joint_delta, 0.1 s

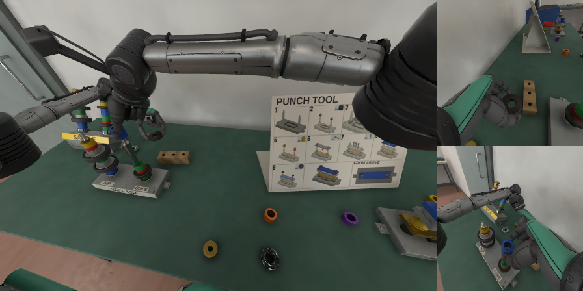R joints 119 -11 -92 77 90 -46 73, 391 342 239, -28 42 -87, 84 55 -1, 15, tips 16 26 124, 16 66 125, 6 45 62, -10 43 56, -22 42 51. L joints 97 56 -96 47 141 -88 -53, 543 379 100, -39 -32 -86, -64 77 0, 32, tips 15 -14 124, 15 -76 125, 6 -45 63, -10 -42 56, -22 -42 51. Torso joints 211. Base. Head 13 33. Camera 158 22 446, 71 19 -67, 23 -97 -4

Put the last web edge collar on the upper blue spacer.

R470501502510459499514486t501517496i502483495m500500500r500499499l500500500 L501501500501500499501485t501482498i502517497m500500500r500500500l500500500 B500500500
